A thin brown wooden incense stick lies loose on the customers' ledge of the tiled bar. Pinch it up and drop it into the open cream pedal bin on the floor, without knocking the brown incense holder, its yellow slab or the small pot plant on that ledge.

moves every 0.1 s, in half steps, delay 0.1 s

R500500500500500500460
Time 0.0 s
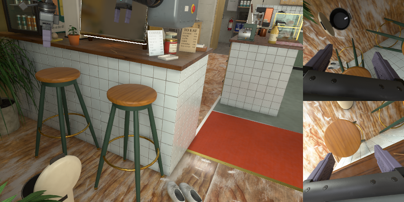C524 R454529594487597481430504571094e492449674 L386547494484598507466488593094e452458444

R500502502502504500460
R497504506506512501460
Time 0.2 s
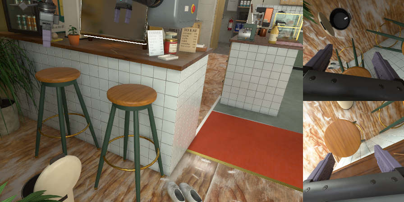C524 R454529594487597482431504572094e491449674 L386547494484598507466488593094e452458444

R495508512510520501500
R494512518512528503500
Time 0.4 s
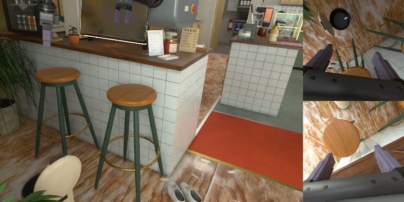C524 R454530595485598486436501577080e490448672 L386547494484598507466488593094e452458444

R494514520514534503462e495474471
R494514522514536503500e500462462
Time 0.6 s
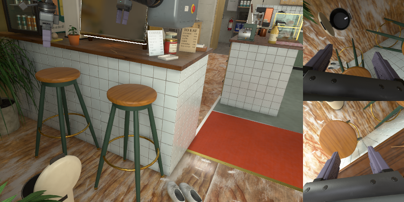C524 R453532597483598493446496584051e490446669 L386547494484598507466488593094e452458444

R492514521512536505500e495472465
R492516523511534507500e493480469
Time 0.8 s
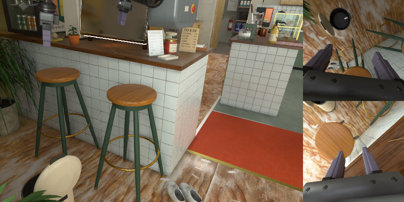C524 R452533600481598500459492591042e489443666 L386547494484598507466488593094e452458444

R492516525511534507500e498472464
R493518525509534507500e497476466
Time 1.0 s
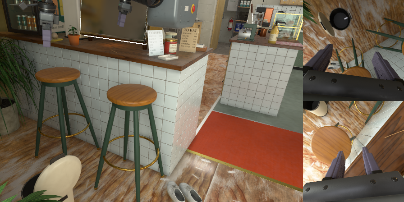C524 R451535602479597507471487595042e489440662 L386547494484598507466488593094e452458444

R492518525509536509500e493486469
R491518527509536511500e495482465
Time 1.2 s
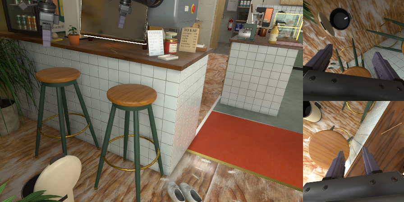C524 R451537605477596513485483597042e488438658 L386547494484598507466488593094e452458444

R491518529509534511500e497480466
R491520531507534511500e491492473
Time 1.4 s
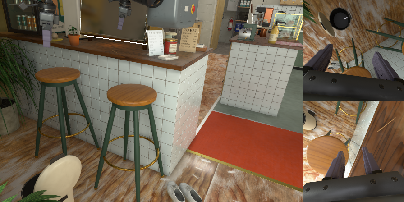C524 R450539608475595520499479598042e488436654 L386547494484598507466488593094e452458444

R491522531507534513500e486502479
R489522533507534515500e491494471
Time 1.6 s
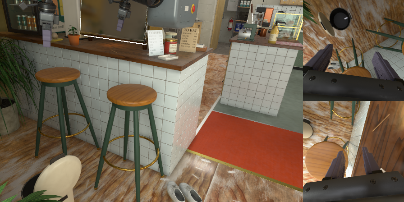C524 R448541612474593525513477597042e487436652 L386547494484598507466488593094e452458444

R488524537505534515500e495490469
R488524539505534515500
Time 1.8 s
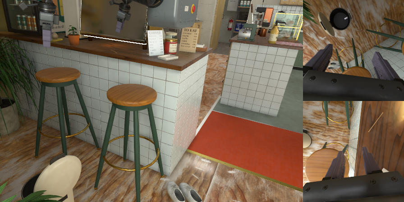C524 R447544616472591531526476594042e486435649 L386547494484598507466488593094e452458444

R488524541502534516500
R488528543502532516500
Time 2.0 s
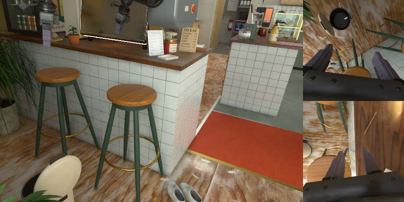C524 R446547620471589535540478589042e484437648 L386547494484598507466488593094e452458444

R485530547502532518500
R485532551502532518500
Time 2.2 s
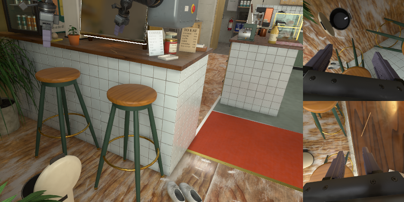C524 R444550625470587540552480583042e482440648 L386547494484598507466488593094e452458444

R485536553502532518500
R482540557502532520500
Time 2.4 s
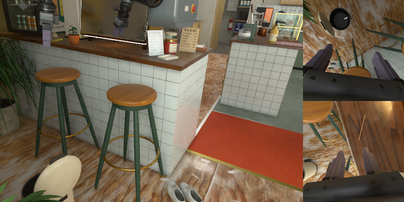C524 R442554631469584544563483576042e480443648 L386547494484598507466488593094e452458444

R480546558502530520500
R480552562500530520500e479542508
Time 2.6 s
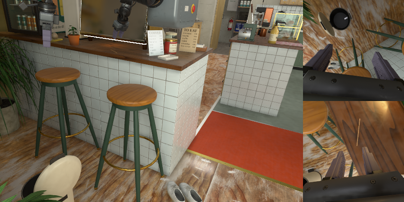C524 R440559638468582548573488568042e477448649 L386547494484598507466488593094e452458444

R480552556500528520500
R483548547500522516500
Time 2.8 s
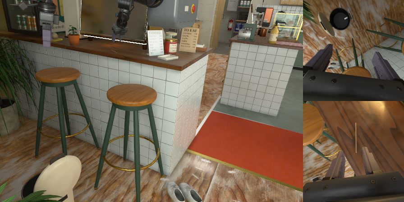C524 R438565644468579552580494559042e475452650 L386547494484598507466488593094e452458444

R487538535499516512500
R492528523499510508500e492532517
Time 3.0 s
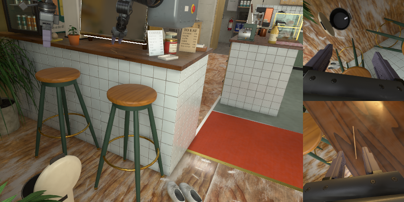C524 R436570648468578554584498554042e474456651 L386547494484598507466488593094e452458444

R495516514499504506500e496524516
R500506504500502502500
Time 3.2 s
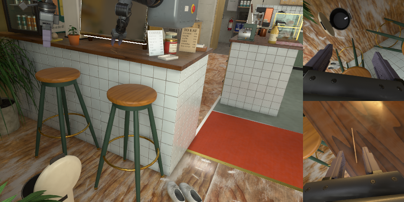C524 R436572650467577554585500552042e473459653 L386547494484598507466488593094e452458444

R500500500
hold
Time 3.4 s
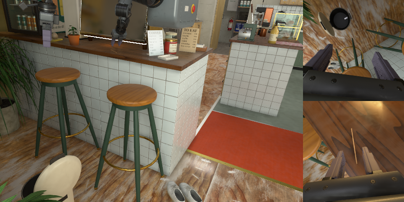C524 R436572650467577554586500551042e473460653 L386547494484598507466488593094e452458444

R500500500500500500480
R498510504
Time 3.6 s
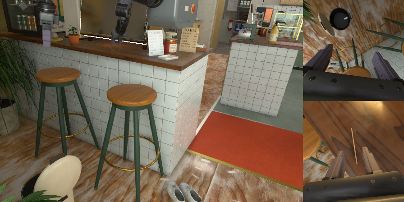C524 R436572650467577554586500551042e473460653 L386547494484598507466488593094e452458444

R495522510500498500500
R492534515
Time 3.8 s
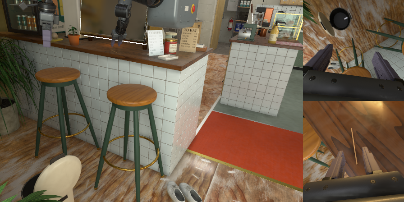C524 R435574651467577554585500552042e473461654 L386547494484598507466488593094e452458444

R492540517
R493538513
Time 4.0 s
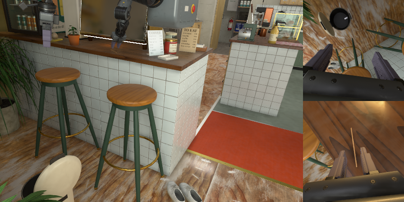C524 R434579653467577554585500552022e472465655 L386547494484598507466488593094e452458444

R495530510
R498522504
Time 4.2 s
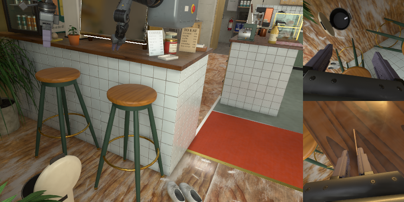C524 R434582654467577554585500552022e471468655 L386547494484598507466488593094e452458444

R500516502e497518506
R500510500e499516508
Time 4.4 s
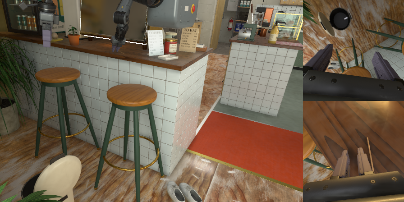C524 R434584654467577554585500552022e471469655 L386547494484598507466488593094e452458444

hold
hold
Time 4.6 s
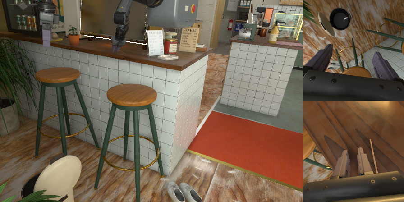C524 R434584654467577554585500552022e471470656 L386547494484598507466488593094e452458444

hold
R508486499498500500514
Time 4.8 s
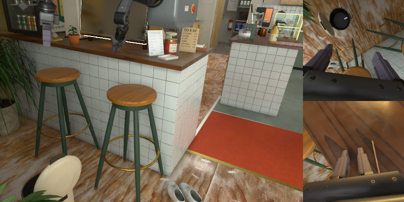C524 R434584654467577554585500552022e471470656 L386547494484598507466488593094e452458444

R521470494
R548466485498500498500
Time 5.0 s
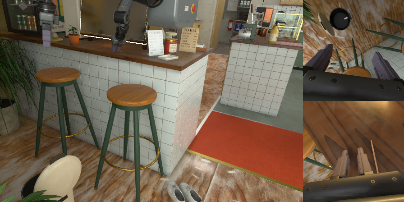C524 R436580654467577554585500552022e472467657 L386547494484598507466488593094e452458444

R569474475496500496500
R565484476496500498500
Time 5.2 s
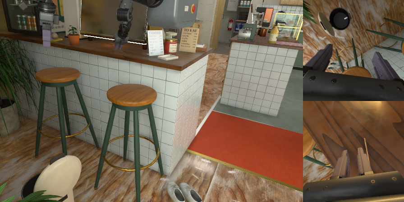C524 R443577651468579553585500552036e473465657 L386547494484598507466488593094e452458444

R550494485496502498500
R533500489
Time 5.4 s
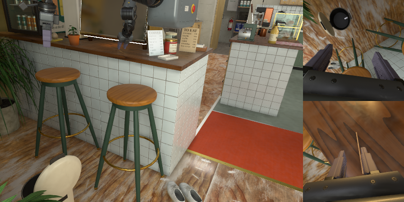C524 R449577649469580552585500552036e473464658 L386547494484598507466488593094e452458444

R521500492
R511500495
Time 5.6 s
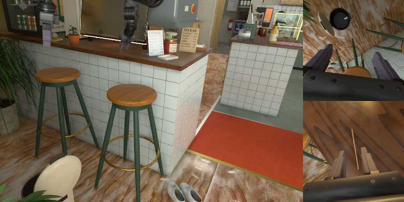C524 R451577648469580552586500552036e473464657 L386547494484598507466488593094e452458444

hold
hold
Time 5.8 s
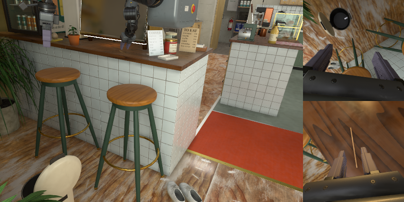C524 R452577648469580552586500552036e473464657 L386547494484598507466488593094e452458444

R500510502500500500486e497502494
R500518502
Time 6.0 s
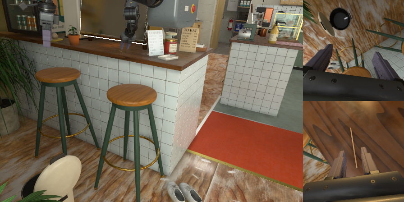C524 R452578648469580552586500552036e473464656 L386547494484598507466488593094e452458444

R500522504
R499522506
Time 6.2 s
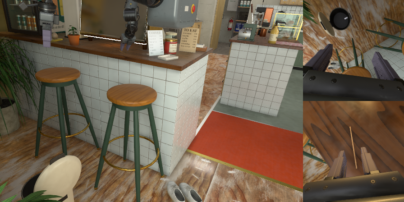C524 R452580649469580552586500552036e472466656 L386547494484598507466488593094e452458444

R499520506
R498516504
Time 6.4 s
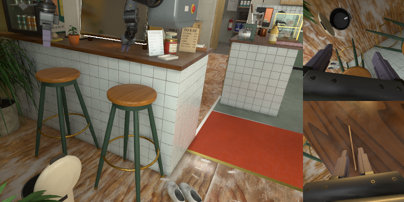C524 R452582649469580552586500552022e472468656 L386547494484598507466488593094e452458444

R498512502
R500510500
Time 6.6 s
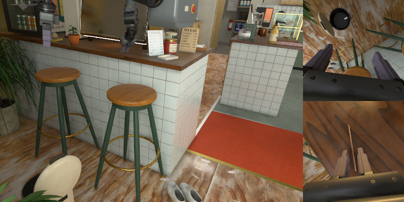C524 R451584650469580552586500552022e471469657 L386547494484598507466488593094e452458444

hold
hold
